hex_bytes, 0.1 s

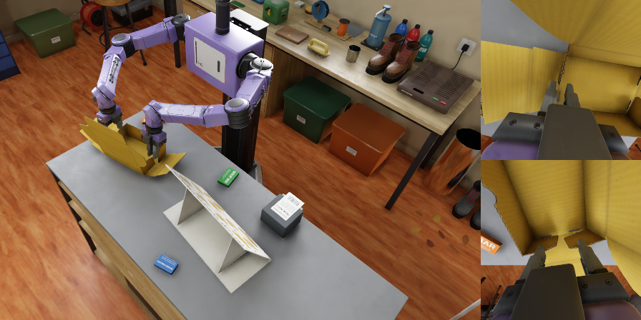R -492 1159 1161, -1 100 -2, -52 -2 -85, 65. L -304 1171 1047, -12 98 -18, -85 0 52, 19. Base. Camera 2065, 4 75 66, 100 -6 0

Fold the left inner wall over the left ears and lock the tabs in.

8008008008008008004AE7DD7837667747D77EFCA4800800800
